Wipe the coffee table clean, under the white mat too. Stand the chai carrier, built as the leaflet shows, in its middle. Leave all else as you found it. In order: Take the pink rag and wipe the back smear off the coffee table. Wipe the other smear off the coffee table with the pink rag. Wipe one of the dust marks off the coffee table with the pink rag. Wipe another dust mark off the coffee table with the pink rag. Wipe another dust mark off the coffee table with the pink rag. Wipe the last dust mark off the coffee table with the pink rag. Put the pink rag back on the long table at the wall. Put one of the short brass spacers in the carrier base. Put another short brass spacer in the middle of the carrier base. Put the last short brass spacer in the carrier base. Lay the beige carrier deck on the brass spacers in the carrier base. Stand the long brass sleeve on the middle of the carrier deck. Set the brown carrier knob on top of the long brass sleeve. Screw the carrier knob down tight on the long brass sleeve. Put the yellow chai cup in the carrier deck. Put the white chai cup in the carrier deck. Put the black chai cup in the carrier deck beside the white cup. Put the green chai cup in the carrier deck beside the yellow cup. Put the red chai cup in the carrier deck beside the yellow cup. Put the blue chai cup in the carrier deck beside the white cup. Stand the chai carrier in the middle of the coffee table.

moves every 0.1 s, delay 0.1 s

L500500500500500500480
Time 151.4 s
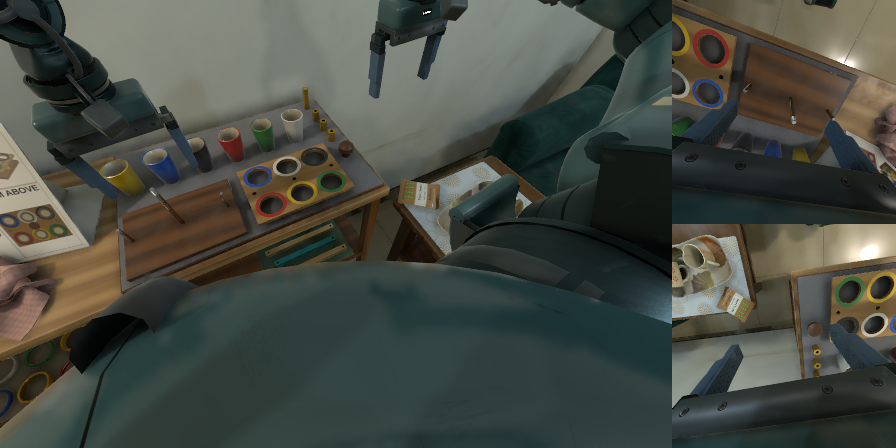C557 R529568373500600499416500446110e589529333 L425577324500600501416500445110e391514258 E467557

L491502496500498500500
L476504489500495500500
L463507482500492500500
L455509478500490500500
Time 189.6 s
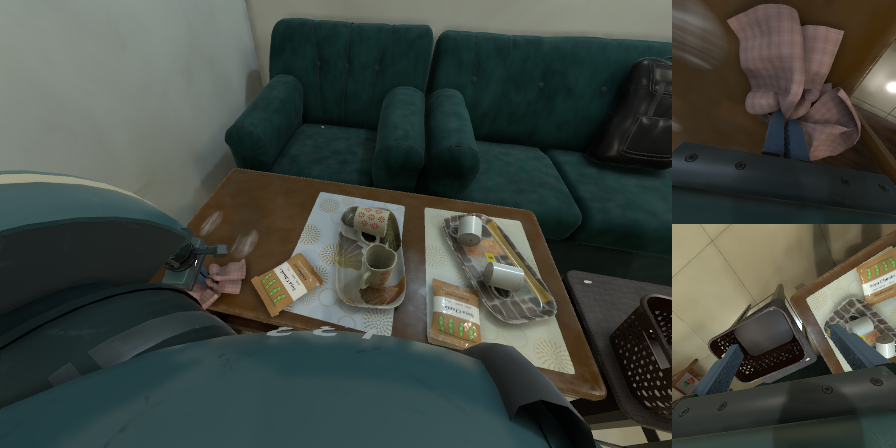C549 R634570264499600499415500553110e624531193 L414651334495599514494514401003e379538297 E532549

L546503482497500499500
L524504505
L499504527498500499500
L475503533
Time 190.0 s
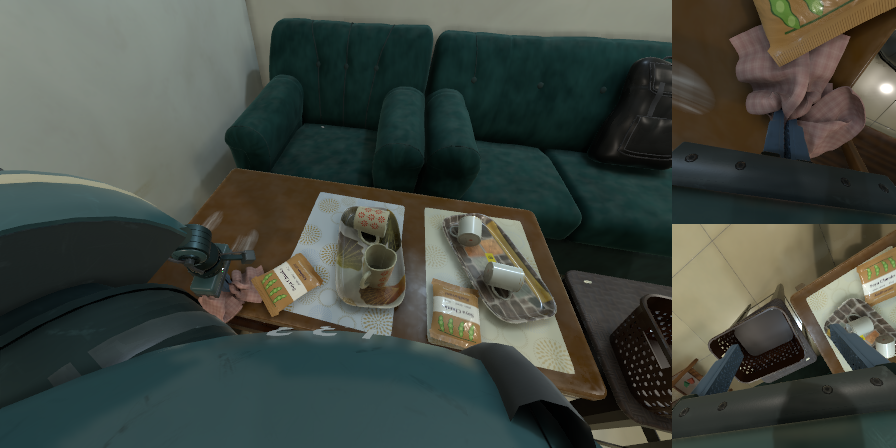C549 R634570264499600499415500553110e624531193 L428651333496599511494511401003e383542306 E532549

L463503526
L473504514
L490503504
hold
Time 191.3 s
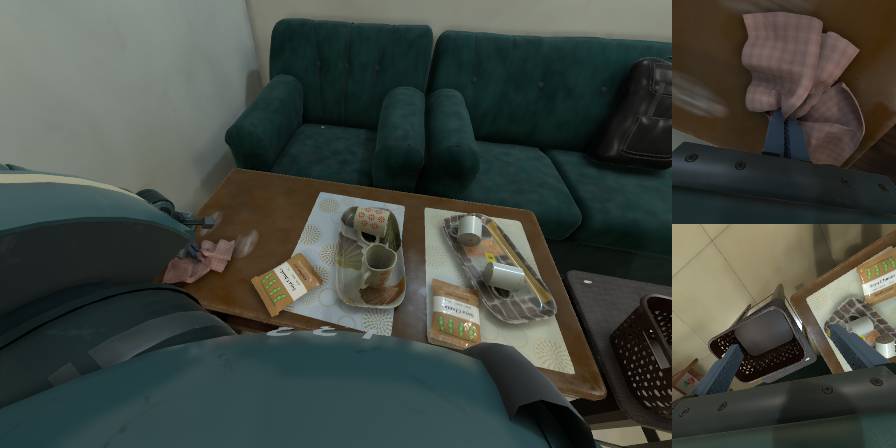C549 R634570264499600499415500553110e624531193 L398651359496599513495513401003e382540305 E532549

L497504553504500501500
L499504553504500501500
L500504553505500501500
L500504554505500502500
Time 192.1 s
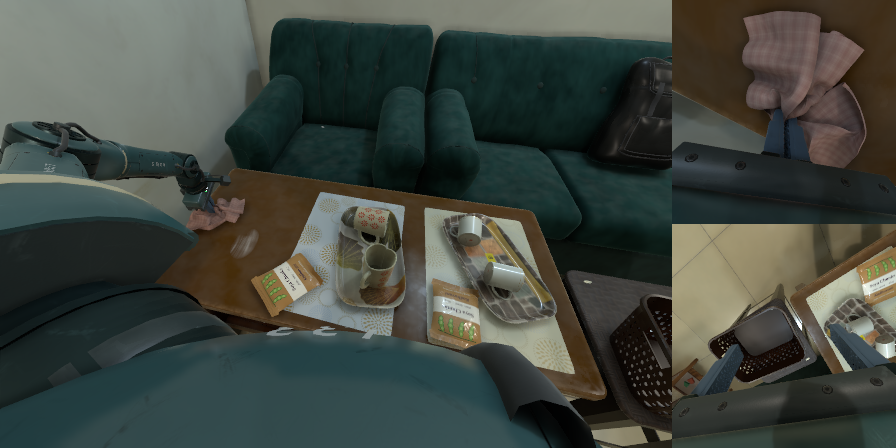C549 R634570264499600499415500553110e624531193 L397650403492597523494523403003e403554329 E532549

L513505462495500499500
L506505447494500498500
L505504443494500498500
L504504443494500498500
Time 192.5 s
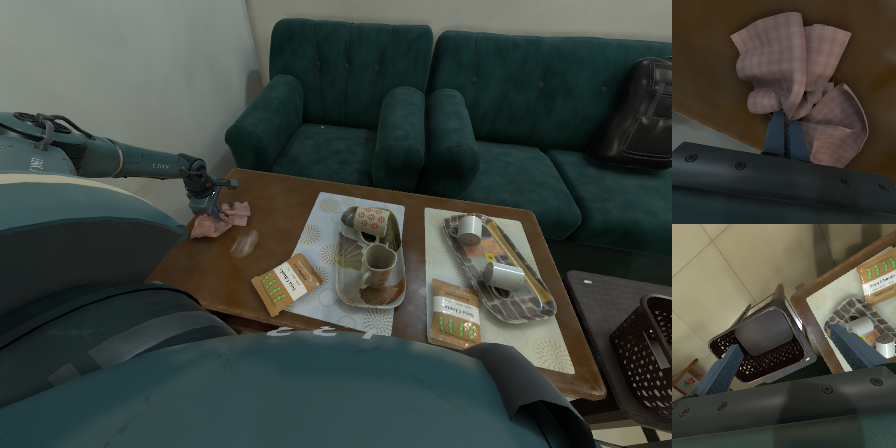C549 R634570264499600499415500553110e624531193 L402651392493598519494518402003e397549325 E532549

L507504445494500498500
L521504456
L537504466497500499500
L545504472496500498500
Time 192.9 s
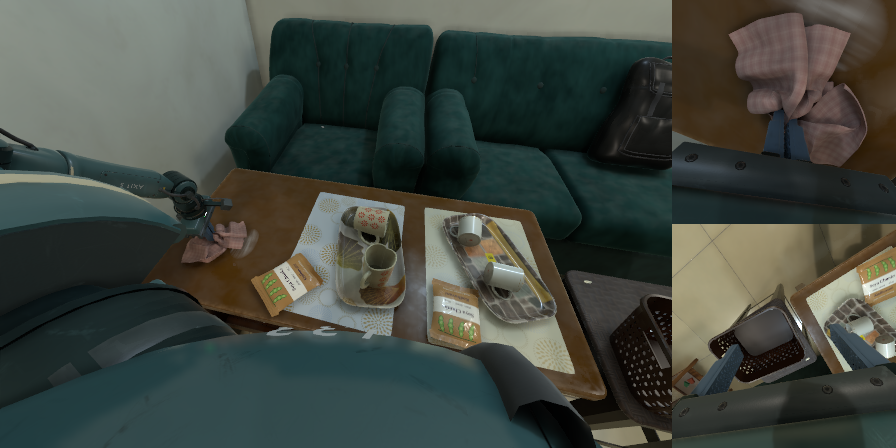C549 R634570264499600499415500553110e624531193 L406651370495599513495513401003e388544314 E532549

L549504473496500498500
L550504473496500497500
L550504475496500497500
L547504487496500498500
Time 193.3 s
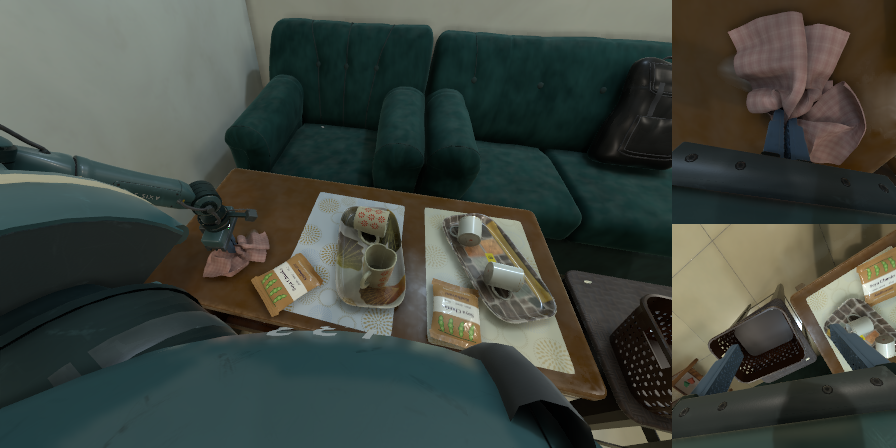C549 R634570264499600499415500553110e624531193 L428651358498600509495509400003e390545317 E532549

L539504501496500498500
L515504516
L489504527498500499500e509500510
L469505529497500499500
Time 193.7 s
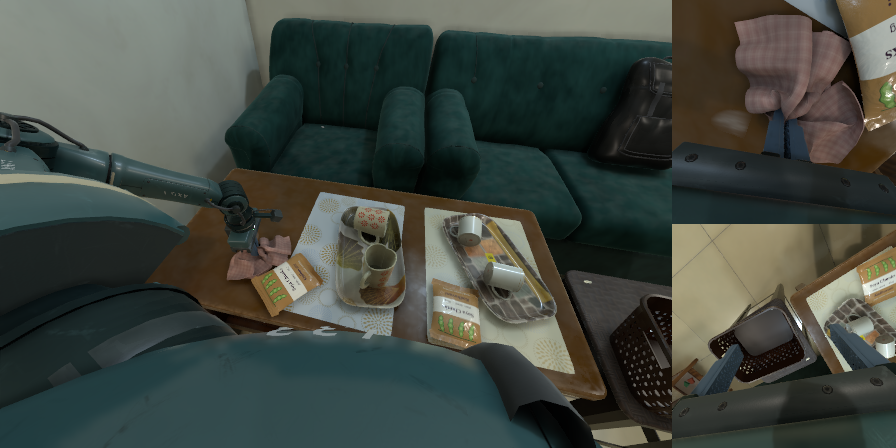C549 R634570264499600499415500553110e624531193 L439651361500600505495505400003e395547323 E532549

L458505527497500500500
L457505525497500501500
L464505527
L492505526498500500500
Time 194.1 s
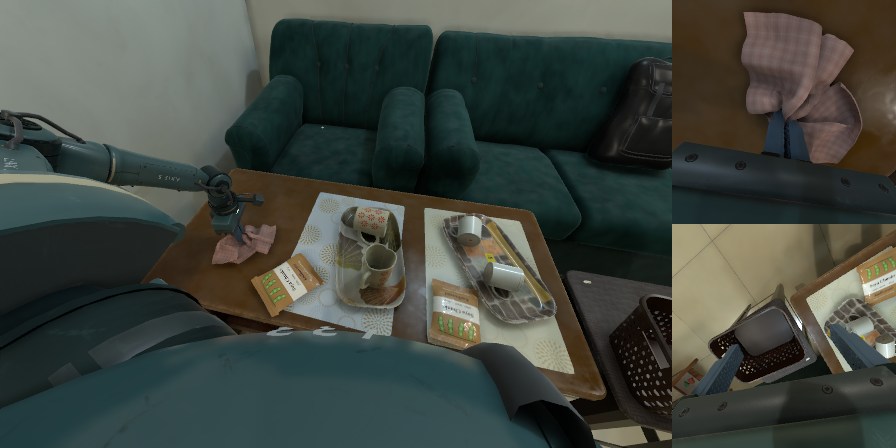C549 R634570264499600499415500553110e624531193 L424651373501600501495501400003e395547323 E532549

L521505519
L540504503500501499500
L547504485500501498500
L549504475499500497500
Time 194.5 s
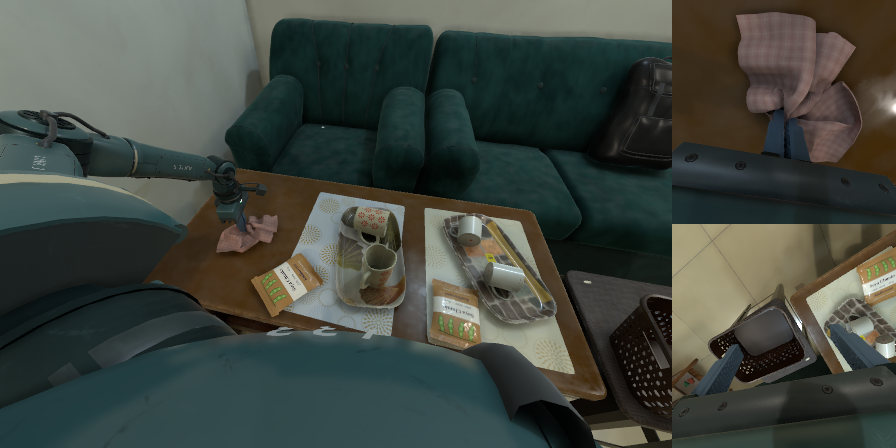C549 R634570264499600499415500553110e624531193 L429651380501600500495500400003e401549328 E532549

L547504474499500497500e508499507
L531504482
hold
hold
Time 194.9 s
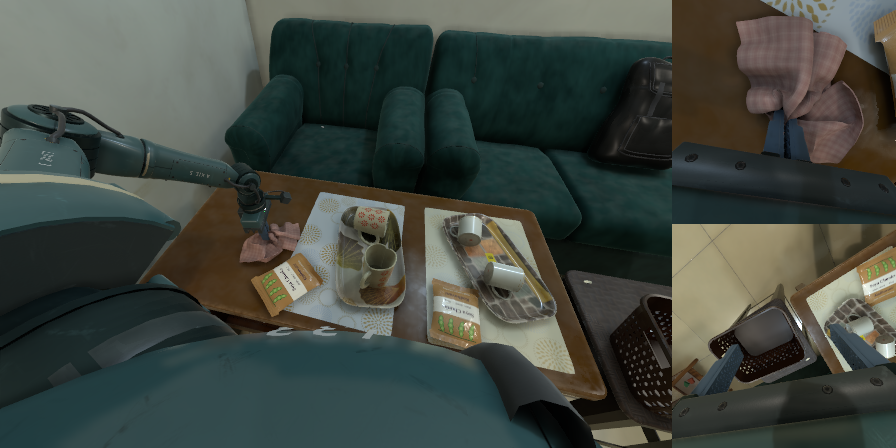C549 R634570264499600499415500553110e624531193 L446651372504600501495501400003e403548330 E532549

hold
hold
L518489494499500499500
L533473491
L535461497499500497500
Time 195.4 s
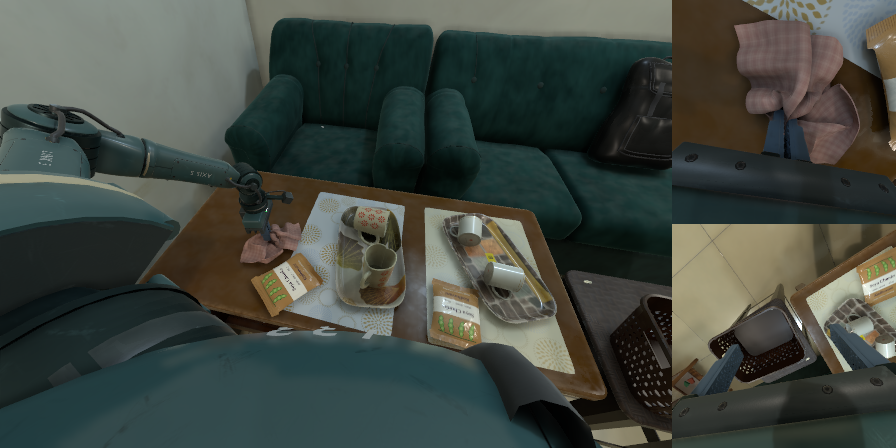C549 R634569264500600499415500553110e624531193 L449649371505600500495500400003e403548330 E532549

L533459503499500495500
L540474501499500494500
L550492496499500493500
L551509492499500493500
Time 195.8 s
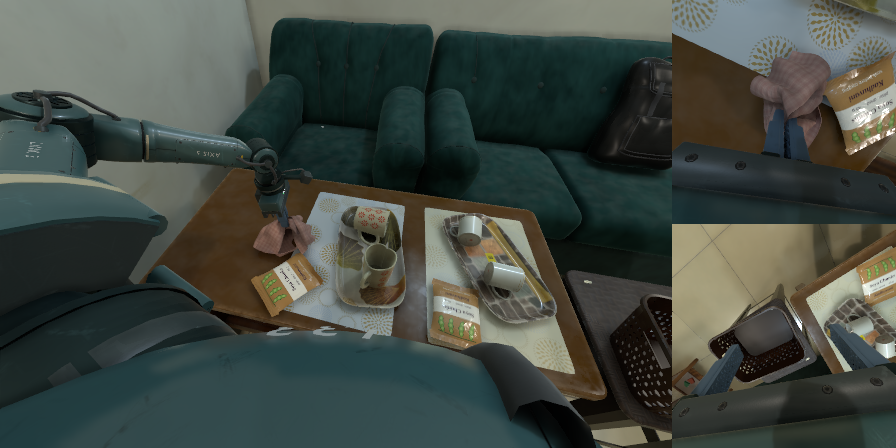C549 R634569264500600499415500553110e624531193 L469634370513599499495500400003e408546333 E532549

L545518491499500494500e528509516
L534522492500500496500e525508513
L520522495500500497500
L510524497
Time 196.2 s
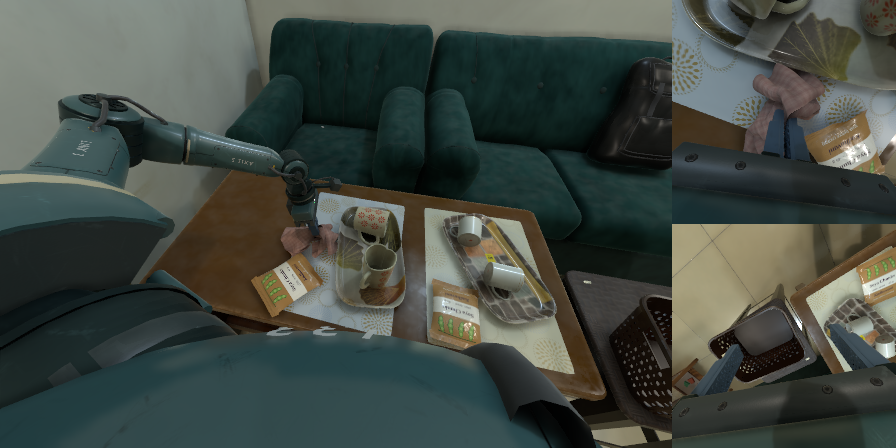C549 R634570264499600499415500553110e624531193 L486642366520598498495499400003e418550339 E532549

L505524499
L504523500
L503521500
L501515499
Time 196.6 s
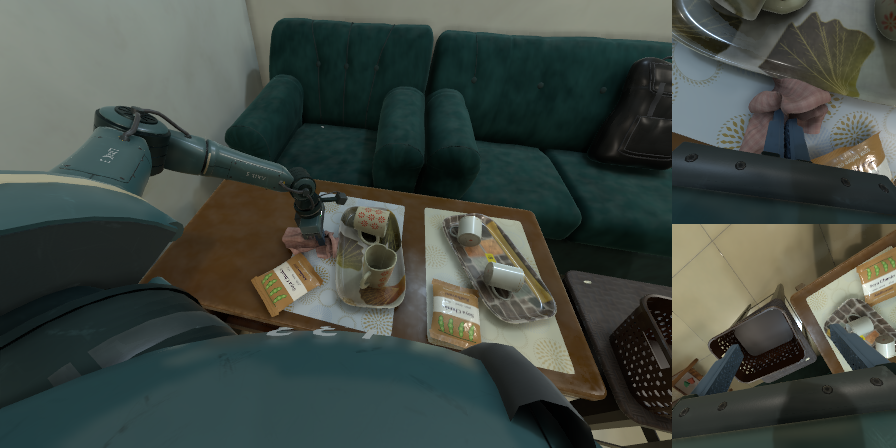C549 R634570264499600499415500553110e624531193 L489651366521598498495499400003e422554340 E532549

hold
hold
hold
hold
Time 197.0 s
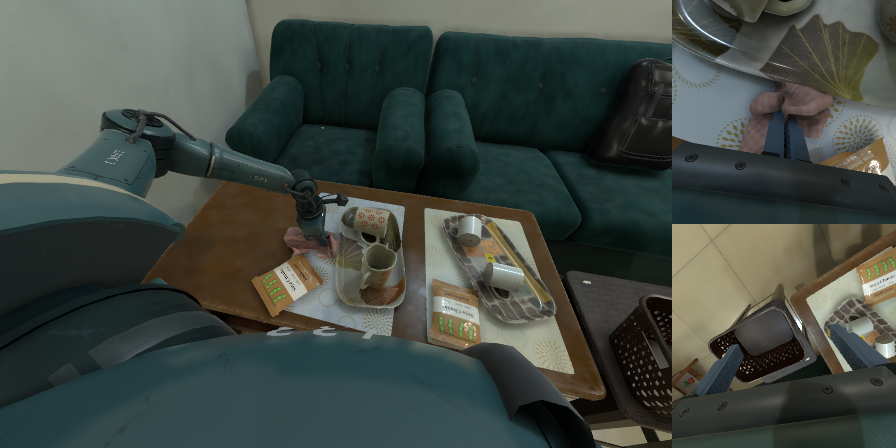C549 R634570264499600499415500553110e624531193 L489651367521598499495500400003e423555341 E532549

hold
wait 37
L485513501
L469513505
L455513508499499502500
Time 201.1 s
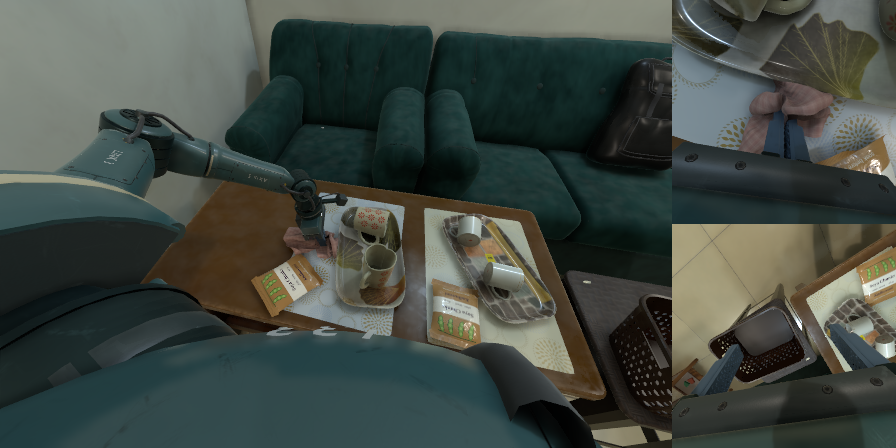C549 R634570264499600499415500553110e624531193 L488651367522597498494500400003e421554340 E532549

L449513508
L447513508499499503500
L446513508
L447513508
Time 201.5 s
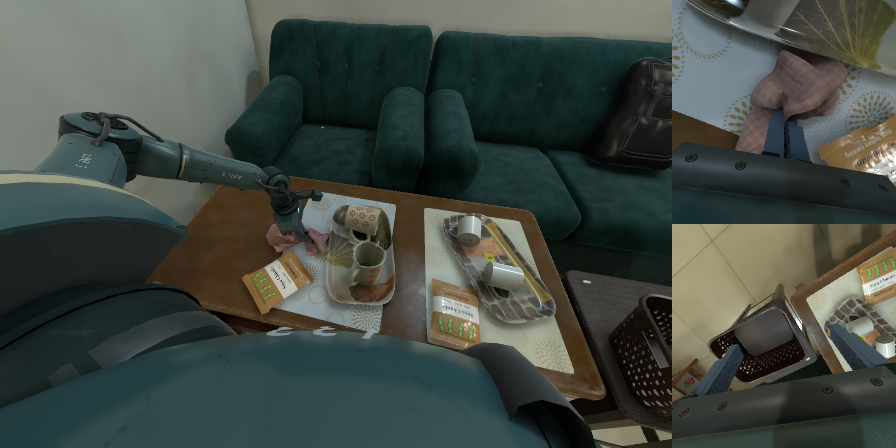C549 R634570264499600499415500553110e624531193 L471651372524597499495500400003e411553335 E532549

L447513508
L447513507499499503500
L447513507
L447513507498499503500
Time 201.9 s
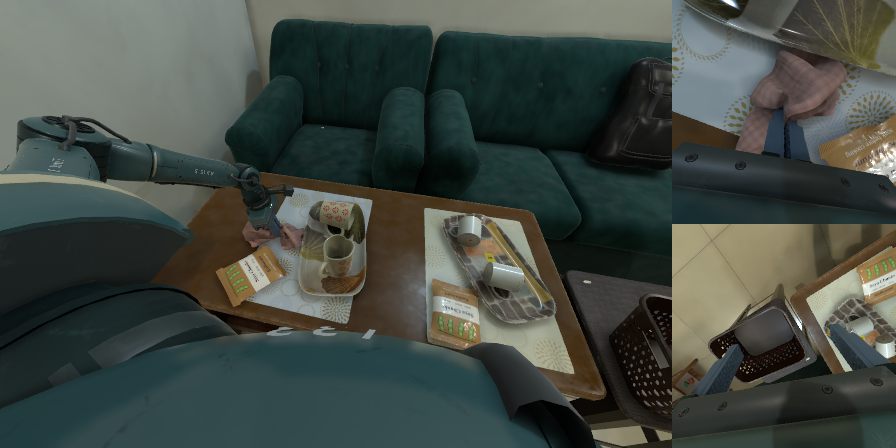C549 R634570264499600499415500553110e624531193 L452651376524597499496500400003e403552330 E532549

L447513507
L447513507
L447513506499499503500
L447513506
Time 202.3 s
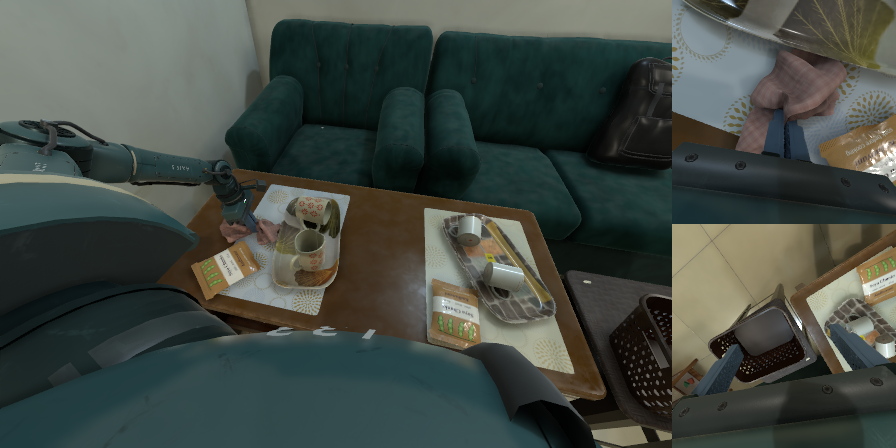C549 R634570264499600500415500553110e624531193 L433651381524597499497499400003e399552327 E532549

L448513506e503505502
L448513507
L450513507499499503500
L455513505
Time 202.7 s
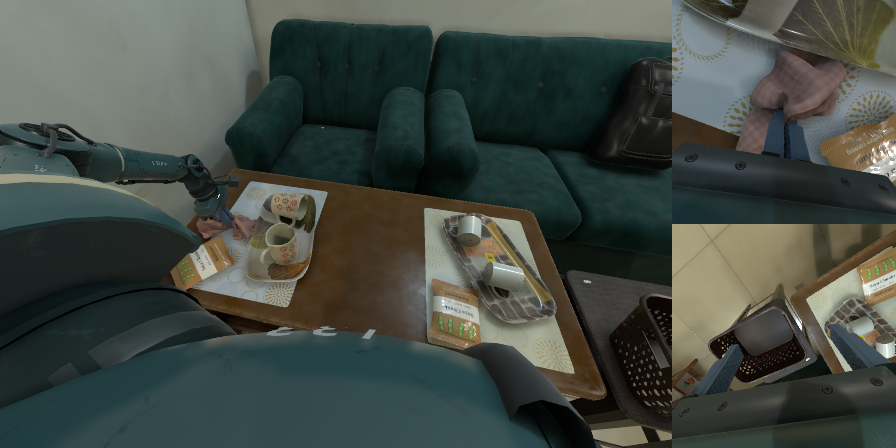C549 R634570264499600500415500553110e624531193 L411651386523597499498500400003e400554327 E532549

L461513504
L475513501
hold
hold
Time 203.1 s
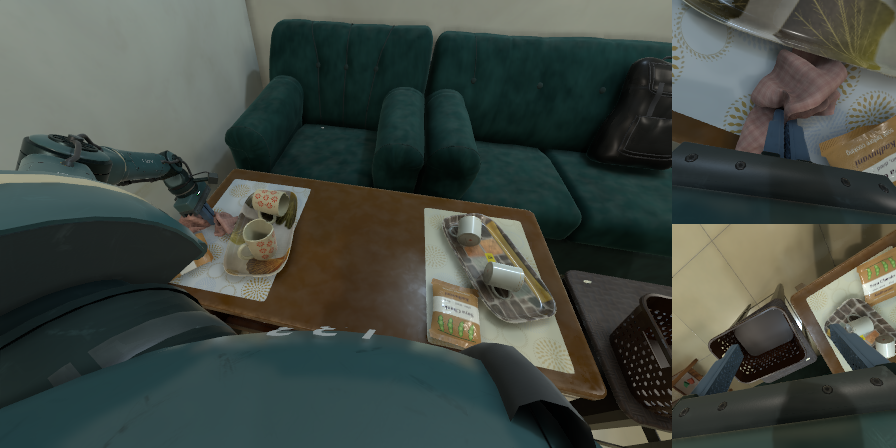C549 R634570264499600500415500553110e624531193 L400651389523597500499500400003e402557328 E532549

hold
hold
L486513497501499503500
L478513497504498505500
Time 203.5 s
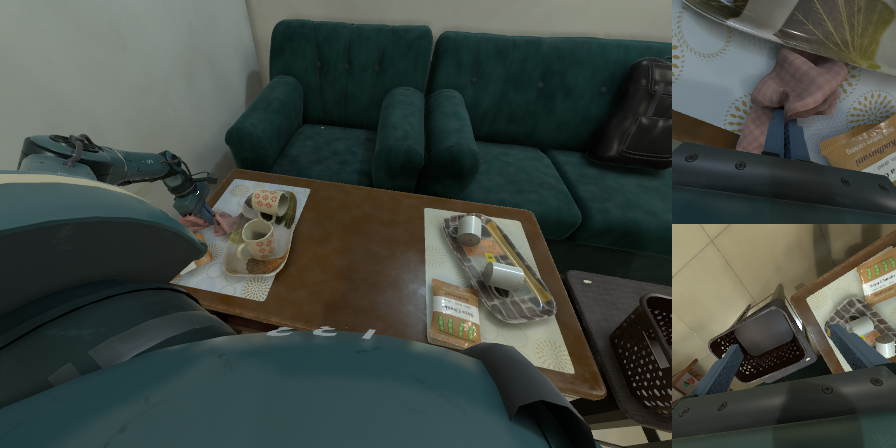C549 R634570264499600500415500553110e624531193 L400651389523597500499500400003e402557328 E532549

L474513496505497506500
L476513496505498505500
L483513496503499504500
L490513496
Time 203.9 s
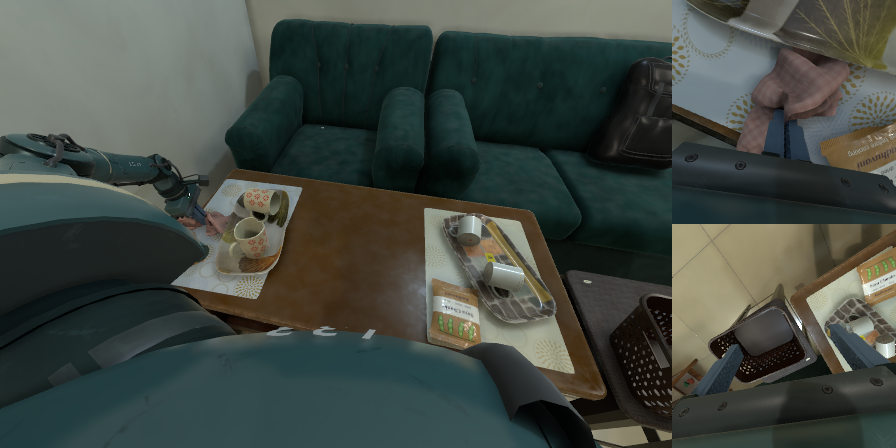C549 R634570264499600500415500553110e623531193 L392651389518598510503509400003e397555324 E532549

hold
hold
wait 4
R502497507500504500460 L495497496
R506495512500508500460 L495479496
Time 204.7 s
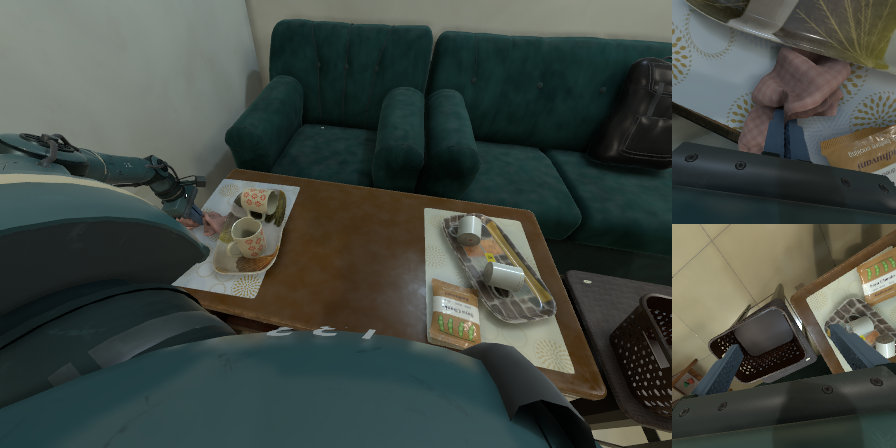C549 R634570264499600500415500553110e623531193 L391651389518598510503510401003e397555324 E532549

R508495513500509499460 L499458499
R509496512500509499462 L500446500
R507496512501508500500 L499444500
R506497511501508500500 L500445500
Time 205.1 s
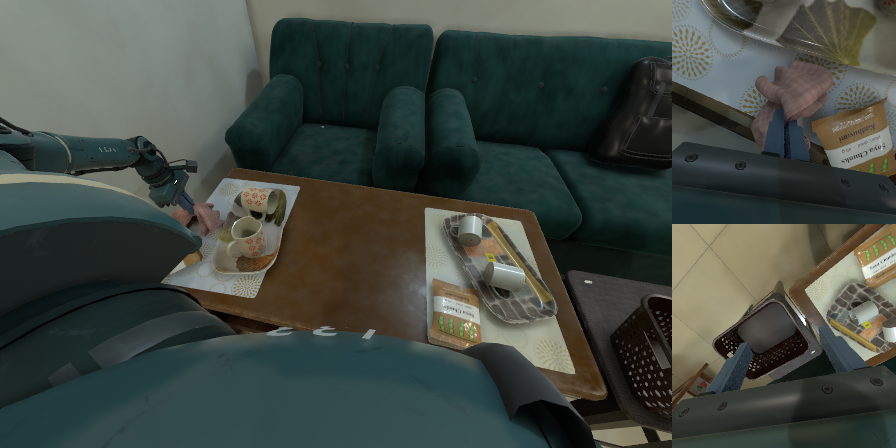C549 R638567270500600499424500565075e625529200 L391632387516598509503509400003e388543314 E532549

R504499506 L500445499
R502500502 L501446499
L505448498
L510451497500501500500
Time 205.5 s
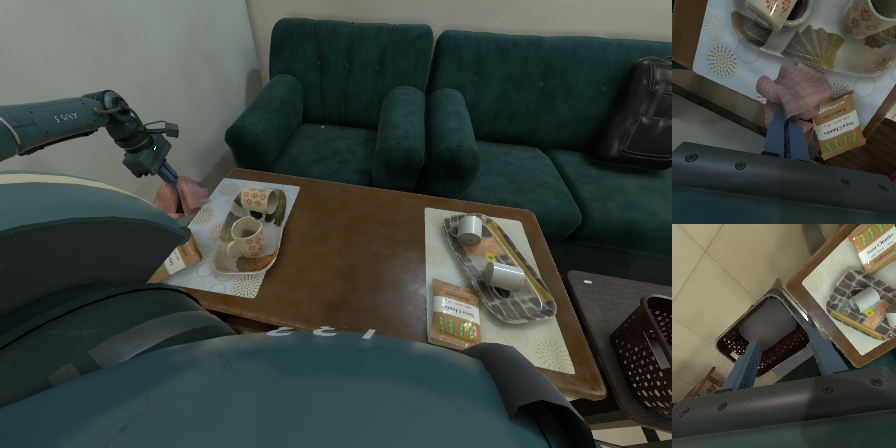C549 R640566272500600500427500569060e625528201 L391611387517598509503509400003e384540309 E532549

L515459495502507501500
L518467494503513501500e495500492
L521473493504516501500e496502494
L524475492504518501500
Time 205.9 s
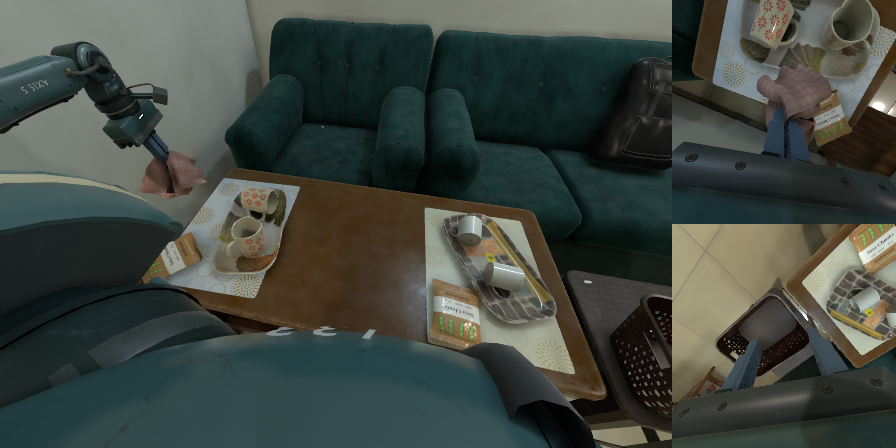C549 R640566272500600500427500569060e625529201 L397592385516598510493512401003e382538304 E532549

L527477491505518501500
L529478490505518500500
L529478490504518500500
L530478490504518501500
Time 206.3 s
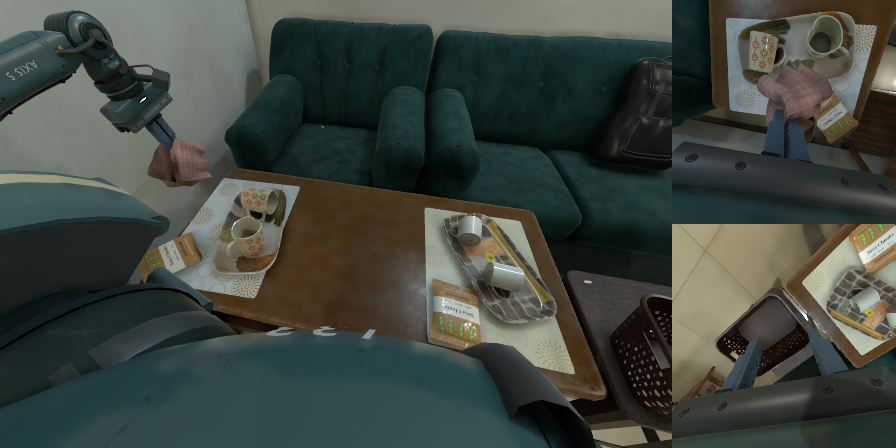C549 R640567272500600500427500569060e625529201 L409581381518597513467519408003e381538302 E532549

L531478490505518501500
L530478490505518501500
L529478490504518501500
L529478490504518500500
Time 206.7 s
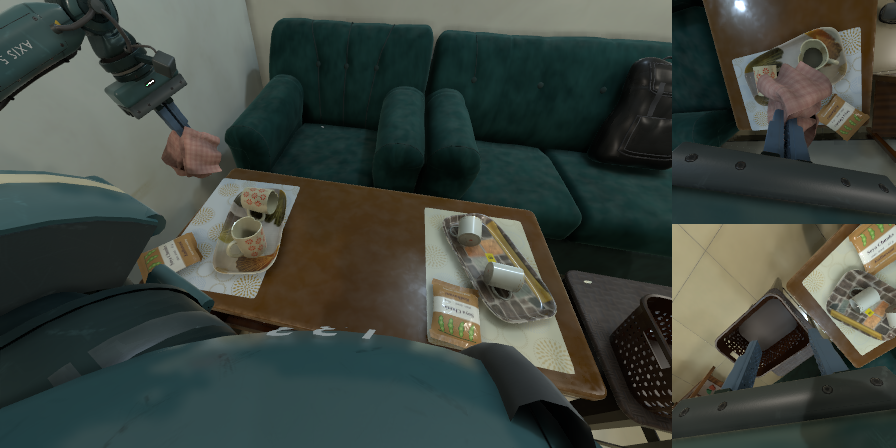C549 R640567272500600500427500569060e625529201 L422571376520597515442524422003e381538302 E532549

L530478490505518500500
L530478490505518501500
L530478490505517501500
L530478490505517501500
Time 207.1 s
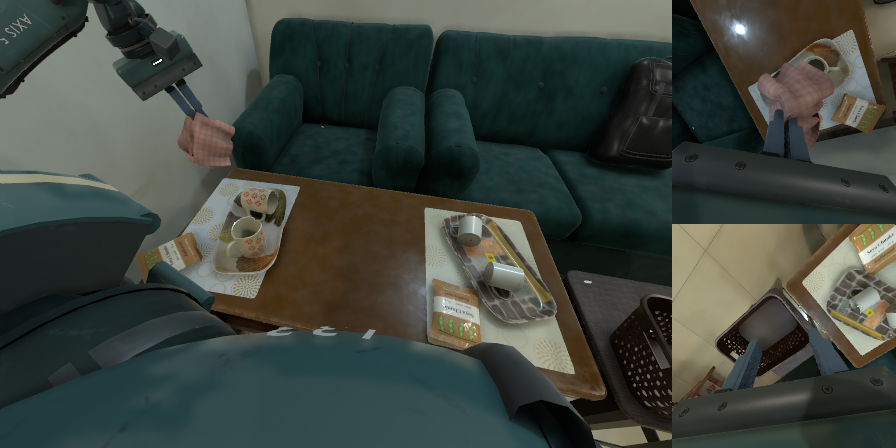C549 R640567272500600500427500569060e625529201 L435561372523596516423528443003e383538307 E532549

L529479490504518501500
L530478490504518501500
L530478490505518501500
L530478489505518501500
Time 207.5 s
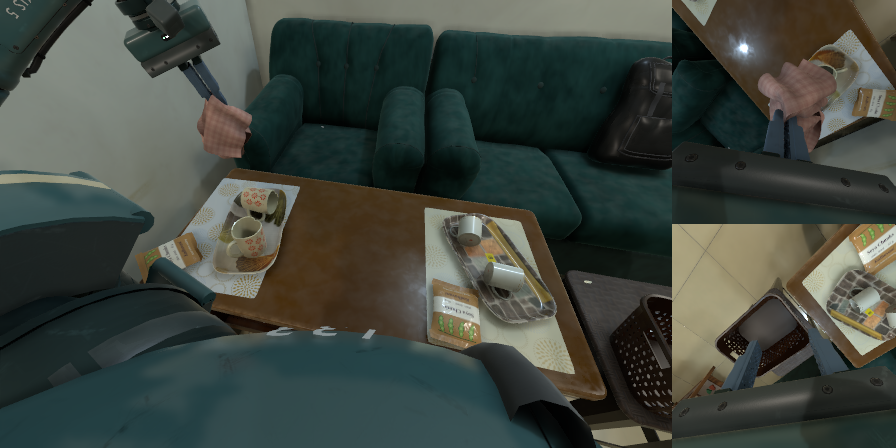C549 R640567272500600500427500569060e625529201 L448551367526595516410530467003e388538314 E532549

L530478489505518500500
L529478490504518500500e518493519
L527479491504516501500e518491518
L523483492504513501500
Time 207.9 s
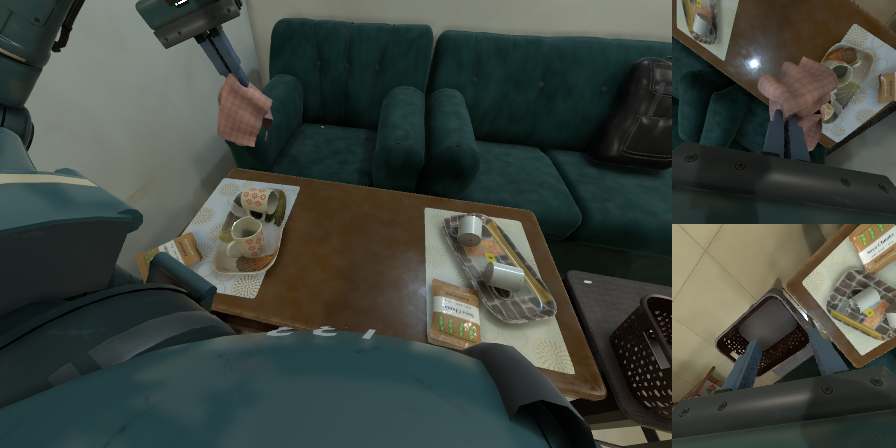C549 R640567272500600500427500569060e625529201 L463540362529594516405530499003e398535325 E532549

L514491495502508500500
hold
hold
hold
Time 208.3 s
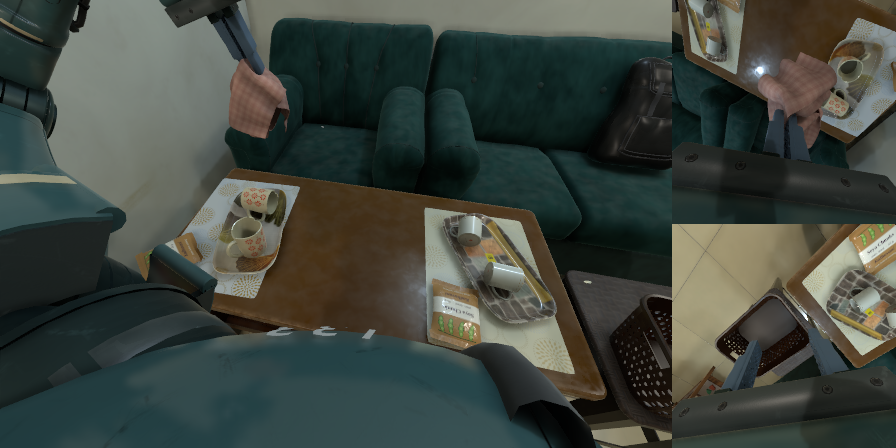C549 R640567272500600500427500569060e625529201 L468536360531594515405530509003e400534327 E532549

hold
hold
R500498500 L500498500
R500493500e500492500 L500492500e500492500
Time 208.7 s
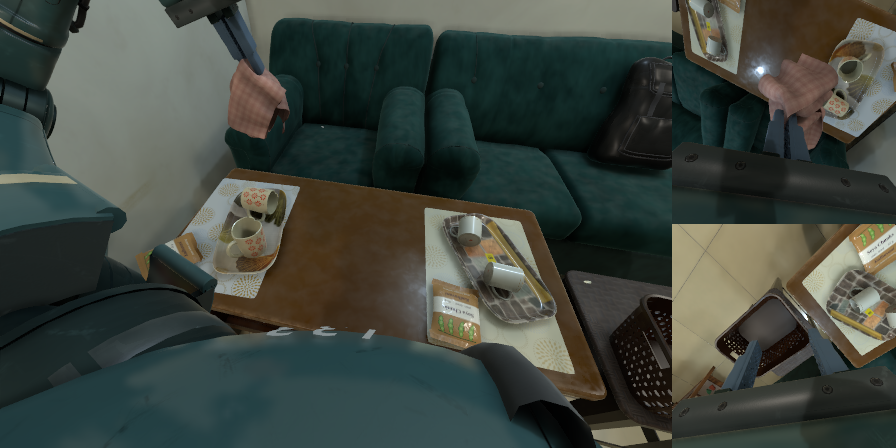C549 R640567272500600500427500569060e625529201 L468536360531594515405530508003e400534327 E532549

R500485500e500484500 L500485500e500484500
R500479500e500478501 L500479500e500479500
R500475500e500477501 L500475500e502477501
R500474500e500477501 L500474500e502477502
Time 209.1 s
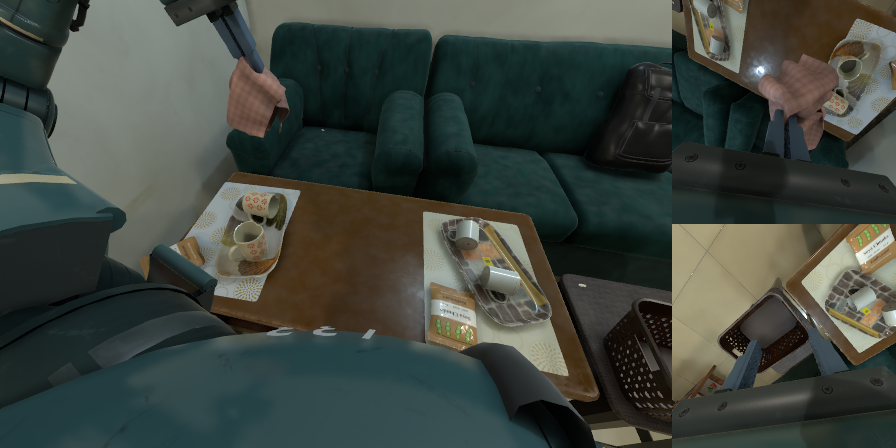C549 R640566272500600500427500569060e625528201 L468536360531594515405530508003e400534327 E532549

R500476500e500478501 L500476500e501477501
R500479500e500479501 L500479500e500478500
R500481500e500480500 L500481500e499480499
R500480500e500480500 L500481500e500481500
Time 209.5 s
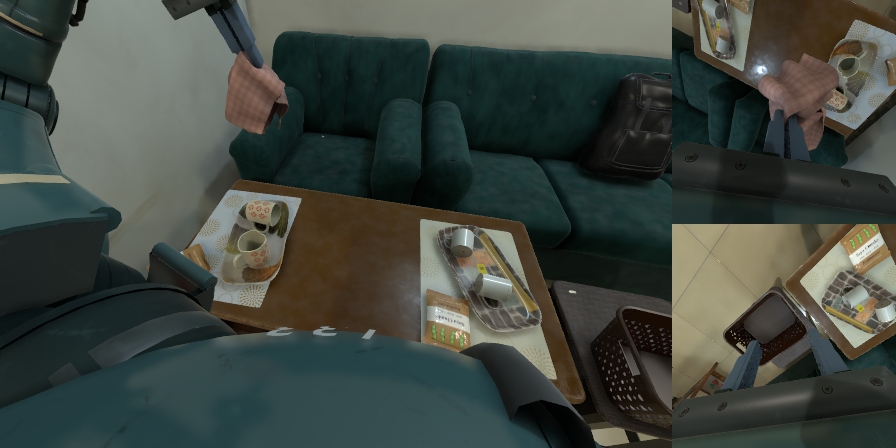C549 R640565272500600500427500569060e625528201 L468534360531594515405530508003e401533328 E532549

R500480500e500480500 L499480500e500480500
R500482500e500480500 L500482500e499480499
R500488500e500482499 L500488500e497483497
R500495500 L500495500e497492498
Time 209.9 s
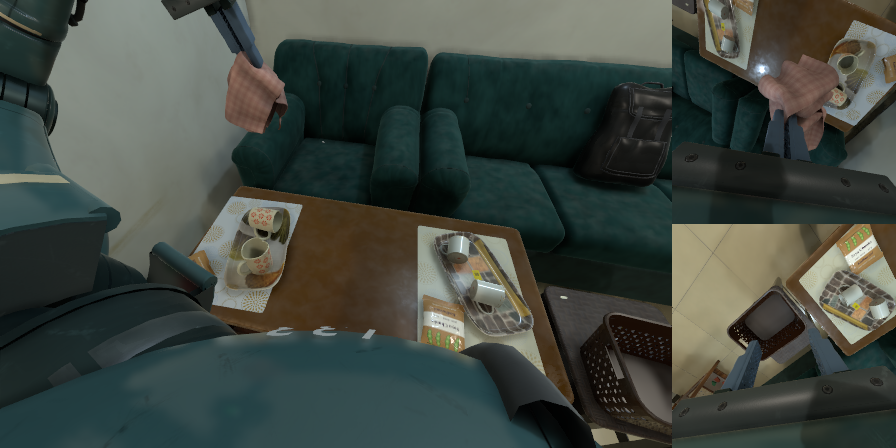C549 R640565272500600500427500569060e625528201 L468535360531594515405530508003e401533328 E532549

hold
hold
hold
hold
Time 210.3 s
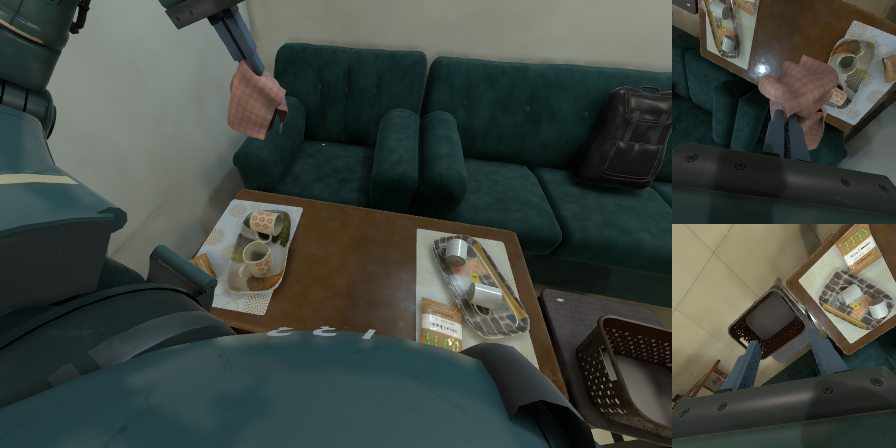C549 R640567272500600500427500569060e625528201 L468536360531594515405530508003e400534327 E532549

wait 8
B500500501
B499501505
B499502510
B499504516
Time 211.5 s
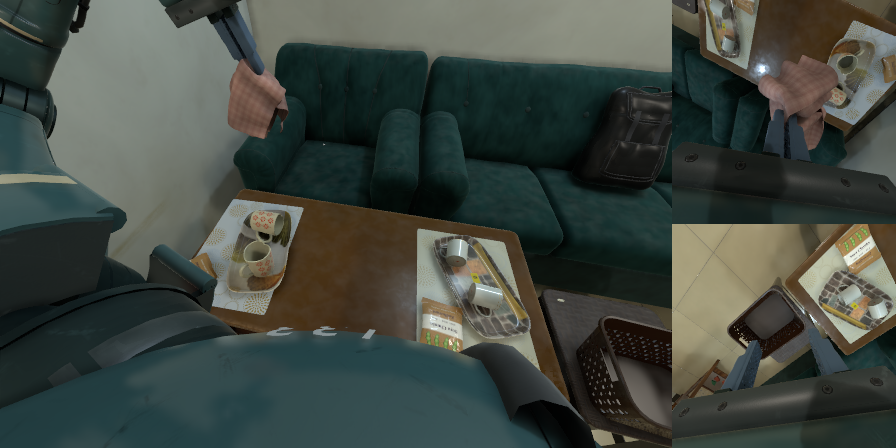C549 R640567272500600500427500569060e625528201 L468536360531594515405530508003e400534327 E532549

B498505521
B497506526
B496507530
B496508536
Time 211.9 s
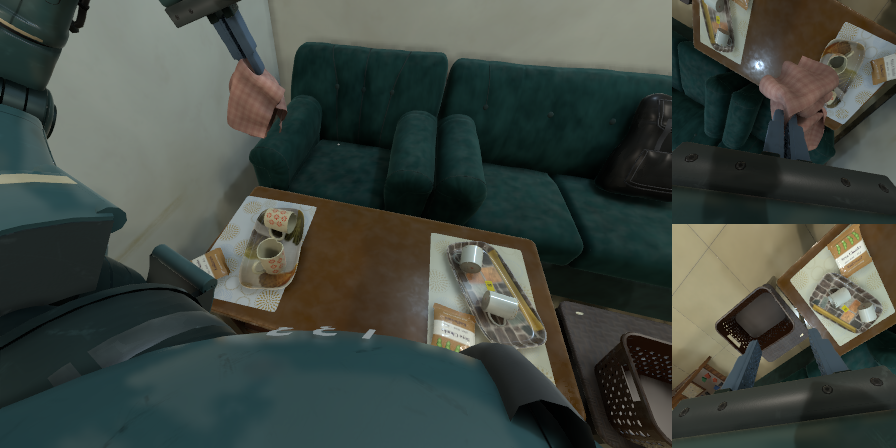C549 R640567272500600500427500569060e625528201 L468536360531594515405530508003e400534327 E532549

B495509541
B495510545
B494511549
B494512554
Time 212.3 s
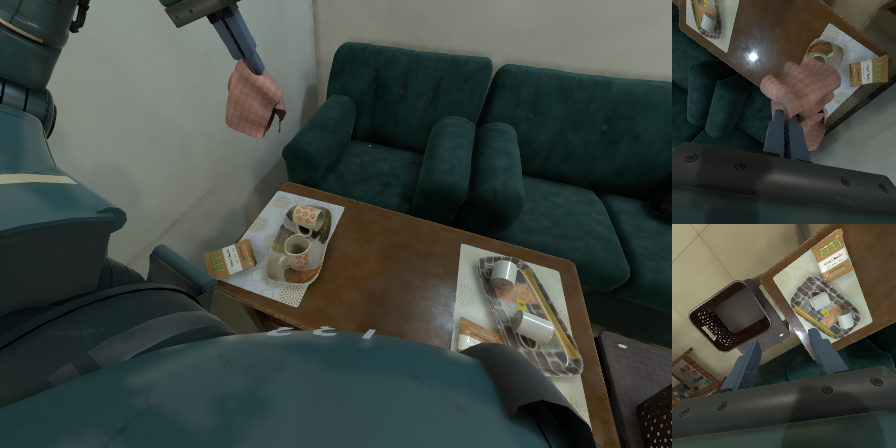C549 R640567272500600500427500569060e625528201 L468536360531594516405530508003e400534327 E532549

B493513558
B493513562
B492514565
B492515568
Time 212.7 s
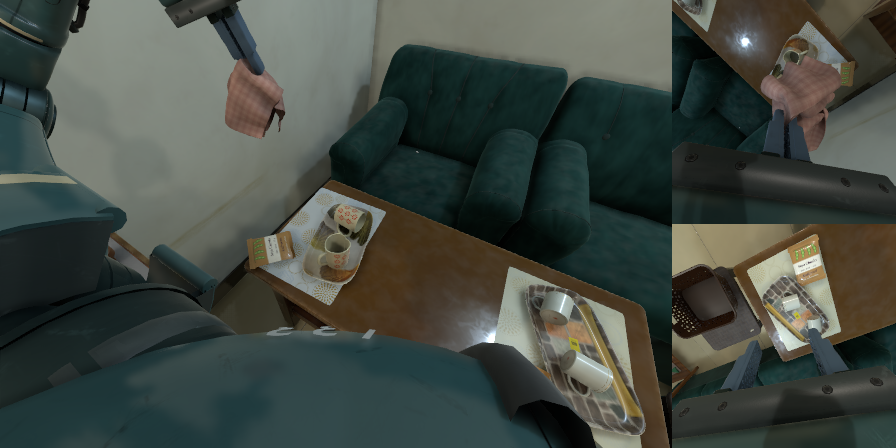C549 R640567272500600500427500569060e625528201 L468536360531594515405530509003e400534327 E532549

B492516571
B491516574
B491517577
B490517579
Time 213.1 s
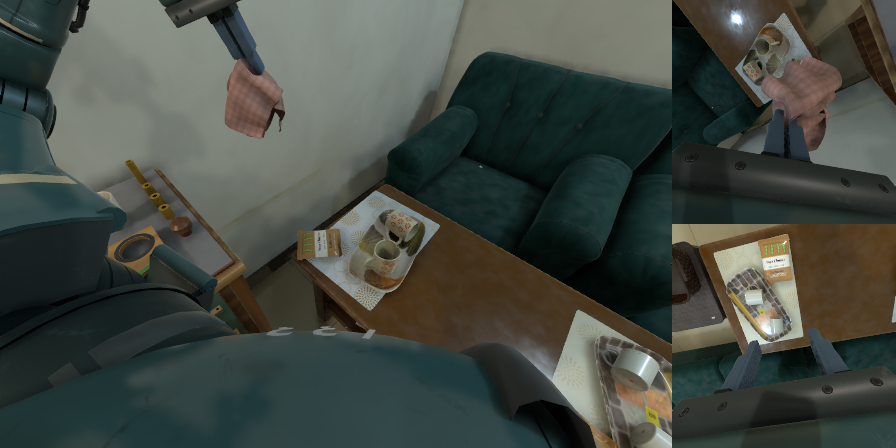C549 R640567272500600500427500569060e624528205 L468536360531594515405530509003e396534324 E532549

B490517580
B490518582
B490518582
B490518583
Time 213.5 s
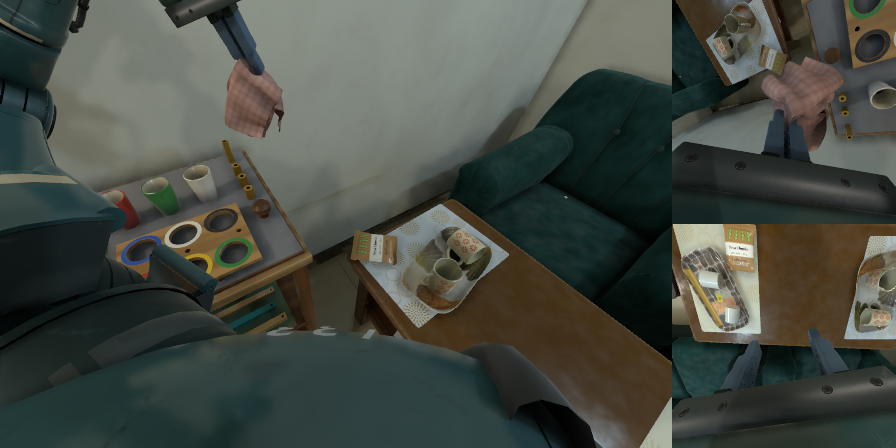C549 R640567272500600500427500569060e625528201 L468536360531594516405530509003e400534327 E532549

B490518583
B490518583
L500500500500500501500 B490518585
B490518584
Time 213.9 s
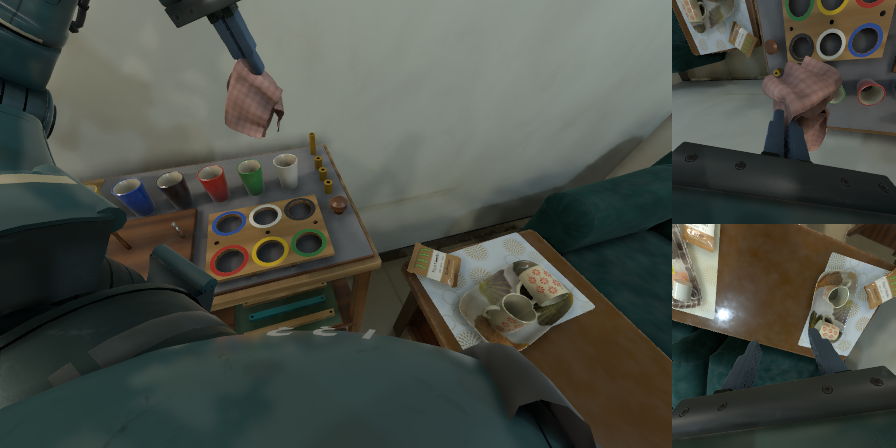C549 R640567272500600500427500569060e624528205 L468536360531594515405530509003e396534324 E532549

B490518583
B490518581
B490518579
B491517577
